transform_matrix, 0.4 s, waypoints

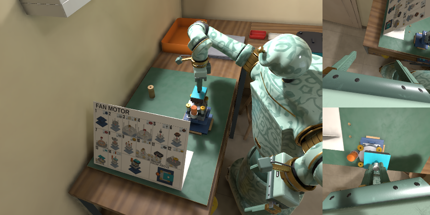R 405 -175 1060, 0 0 -100, -17 -99 0, 17. L 401 340 1135, 43 -26 -86, -50 -87 1, 110. Base. Camera 617 565 1728, -3 -70 -72, -98 15 -11
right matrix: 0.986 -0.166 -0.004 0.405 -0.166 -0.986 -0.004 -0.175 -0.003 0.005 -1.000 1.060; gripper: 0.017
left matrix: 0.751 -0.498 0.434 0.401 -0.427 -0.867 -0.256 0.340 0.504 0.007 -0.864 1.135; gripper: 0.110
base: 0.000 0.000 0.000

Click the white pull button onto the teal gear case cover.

right matrix: 0.986 -0.166 -0.004 0.404 -0.166 -0.986 -0.003 -0.175 -0.003 0.004 -1.000 1.050; gripper: 0.000
